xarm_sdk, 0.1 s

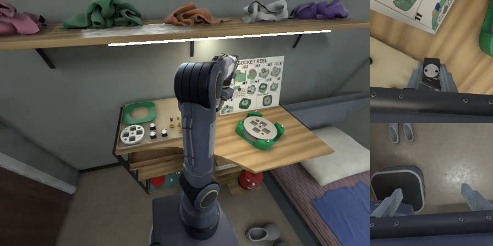R 328 -348 842, 0 0 -100, 0 -100 0, 110. L 263 556 882, 0 0 -100, 46 -89 0, 29. Base. Head 78 47. Camera -14 78 1309, 14 67 -73, 98 -20 0
right.set_servo_cartesian([328.1, -348.3, 841.9, -180.0, 0.1, 0.0])
right.set_gripper_position(850)
left.set_servo_cartesian([262.7, 556.3, 882.2, -179.9, -0.1, 27.2])
left.set_gripper_position(222)
base.move(0.0, 0.0, 0.0)
head.move(78.5, 47.0)

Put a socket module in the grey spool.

right.set_servo_cartesian([328.2, -348.3, 841.8, -179.9, 0.1, 0.0])
left.set_servo_cartesian([306.9, 525.2, 892.6, -180.2, 0.1, 27.2])
left.set_gripper_position(6)
base.move(0.1, 0.0, 0.0)
head.move(78.4, 47.0)
